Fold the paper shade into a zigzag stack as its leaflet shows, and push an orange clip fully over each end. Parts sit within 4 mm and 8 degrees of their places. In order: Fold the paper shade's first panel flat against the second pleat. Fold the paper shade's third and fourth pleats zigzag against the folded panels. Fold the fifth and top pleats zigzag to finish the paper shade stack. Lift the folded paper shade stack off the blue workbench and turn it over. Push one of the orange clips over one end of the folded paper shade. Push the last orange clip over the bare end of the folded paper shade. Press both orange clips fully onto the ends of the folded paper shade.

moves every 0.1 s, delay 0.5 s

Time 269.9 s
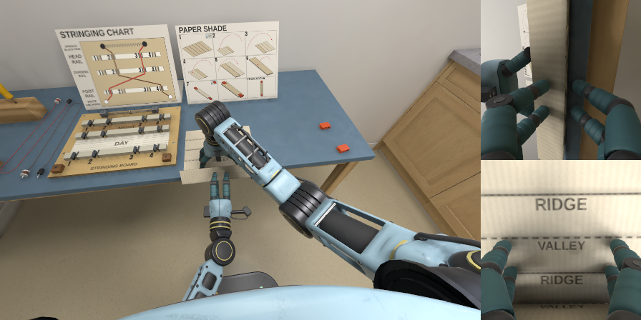C554 R483630347498599512599500512112t519434631i519566631m481566631r481435631e537596290 L485631330497499600500600501025t519521631i519480631m481477631r481520631e456611208

Rm500489503 Lm500502500
Lm500503500
Rm500490503 Lm500503499
Rr500511503 Lm500503499
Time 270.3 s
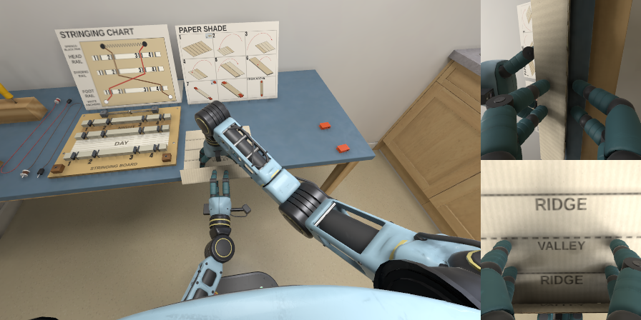C554 R483630347498599512599500512112t519434631i519566631m481566631r481435631e537596290 L485631332497499600500600501025t519521631i519480631m481475632r481520631e457611209

Lm500503499
Lt500494500i500505500m500501500r500495500
Rr500510503 L500502500
R501504500499500499500m500491503 L500503500t500494500i500506500r500494500
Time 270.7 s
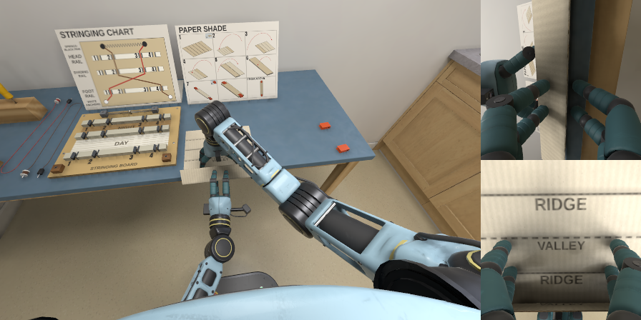C554 R483630347498599512599500512112t519434631i519566631m481565631r481434631e537596290 L485631332497499600500600500025t519521631i519480631m481477632r481520631e457611209

R500500501493500499500 L500504500t500494500i500501500r500494500
R500497503490500498500 L500504500t500499500r500494500
R499495507493500499500 L500504500r500494500
R499494509499500500500m500494502r500507503 L500505500t500497499i500505498m500504499r500497499
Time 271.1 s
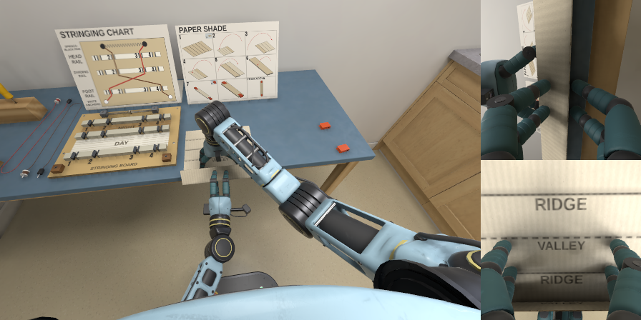C554 R483630347498599512599500512112t519434631i519566631m481565631r481435631e537596290 L485631332497500600500600500021t519518632i519481631m481478631r481519631e457611209

R499495509504500501500m500498500r500503501 L500505499t500492497i500512496m500510497r500492496
R499496507505500501500m500505498r500497499 L501504499
Rm500508498r500493498 L501503499
Rm500507498r500492498 Lt500496499i500508498m500505499r500495498
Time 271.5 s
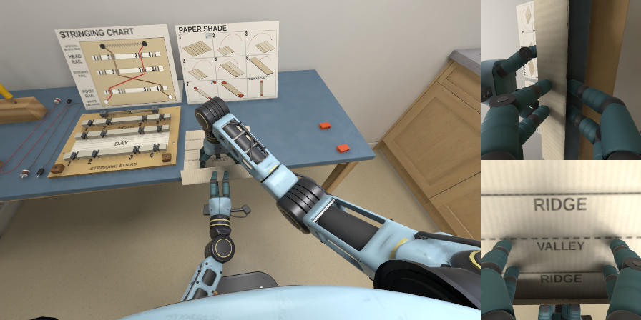C554 R483629348500600505599500512112t519434631i519566631m481562633r481438632e536594291 L485632331497500600500600500016t519514632i519481632m481478631r481513632e456611209

Rr500494498 Li500508497m500504499r500494498
R500499500501500500500m500502499 L500500497t500496499i500509497m500505499r500493498
L501500491t500495498i500511496m500506498r500492497
R501500499 L502500484t500495498i500512495m500507498r500492497
